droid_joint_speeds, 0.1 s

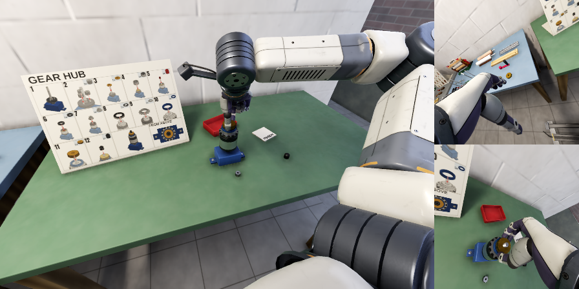R joints 144 64 -127 127 79 -95 100, 455 -333 1003, 0 0 -100, 70 -71 0, 32, tips 16 23 124, 24 69 125, 6 70 125, -10 41 57, -21 40 52. L joints -49 82 95 110 93 -98 13, 376 499 1090, 0 0 -100, -100 0 0, 96, tips 15 12 123, 21 -106 124, 4 -106 125, -13 -107 122, -28 -104 102. Torso joints 572. Base. Head -36 41. Camera 119 -49 1292, 62 -44 -65, -58 -81 0

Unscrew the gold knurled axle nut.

[-0.17, 0.80, 0.38, -0.03, 0.15, 0.88, -2.41, 0.82, -0.001, 0.012, -0.011, -0.001, -0.012, -0.005, 0.000, -0.014, -0.003, 0.000, 0.000, 0.000, 0.000, 0.000, 0.000, 0.00, -0.01, 0.00, -0.01, 0.00, 0.00, -0.01, 0.00, 0.000, 0.000, 0.000, 0.000, 0.000, 0.000, 0.000, 0.000, 0.000, 0.000, 0.000, 0.000, 0.000, 0.000, 0.000, 0.000, 0.000, 0.000, 0.00, 0.00, 0.00]
